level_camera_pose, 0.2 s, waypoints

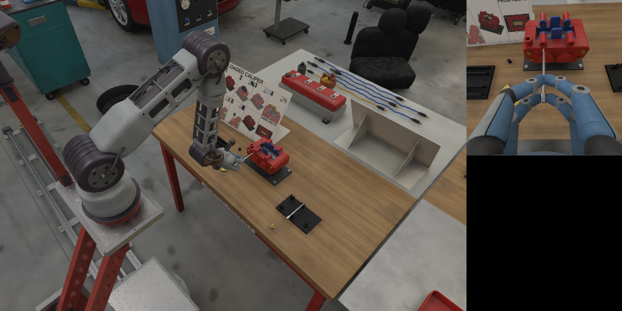R 11 1016 892, 50 72 47, 68 0 -73, 0, tips 18 -4 146, 18 6 146, -18 10 146, -18 -12 146. Base. Camera 1149, 0 74 67, 100 1 0
R503754473550572547568500427000t500500500i500500500m500500500r500500500 B500500500

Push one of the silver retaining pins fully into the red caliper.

R506754476550573546567500426001t500512493i500480489m500477487r500523488
